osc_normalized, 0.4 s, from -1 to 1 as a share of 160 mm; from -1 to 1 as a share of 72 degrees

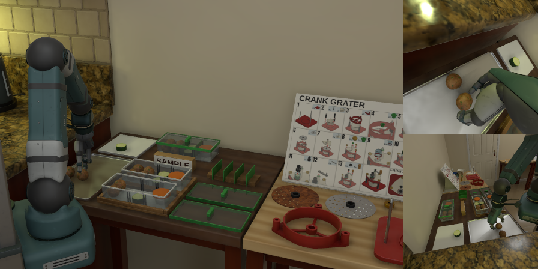R 229 357 41, -24 -39 -89, 45 77 -46, 29, tips 15 16 124, 15 77 125, 7 43 74. Base. Camera -136 -1217 797, 43 82 -38, 89 -46 -1

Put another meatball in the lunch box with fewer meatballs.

[0.000, 0.001, -0.050, 0.000, 0.000, 0.000, 0.39, 0.000, 0.000, 0.000, 0.000, 0.000, 0.000, 0.000, 0.000, 0.000, 0.000, 0.000, 0.000]
